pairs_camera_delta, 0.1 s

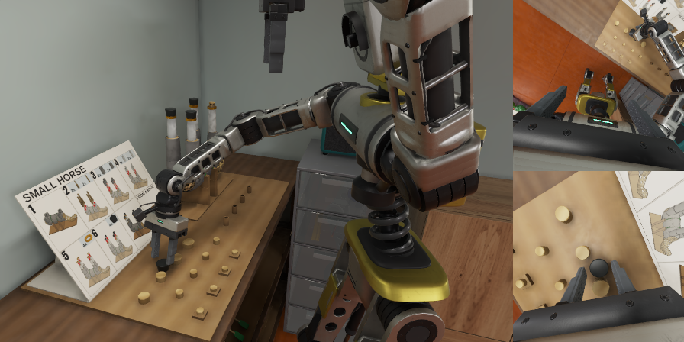R -256 232 964, -15 97 19, -87 -22 45, 45. L 27 -186 596, -3 92 40, -5 -40 91, 110. Base. Camera 648, 3 -92 -40

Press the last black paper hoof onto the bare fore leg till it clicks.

R: position x=+0 y=+14 z=+5 rotation rx=+0.0 ry=-0.1 rz=+0.1 grip=-2 | base forward=+0 left=+0 turn_left=+0.0
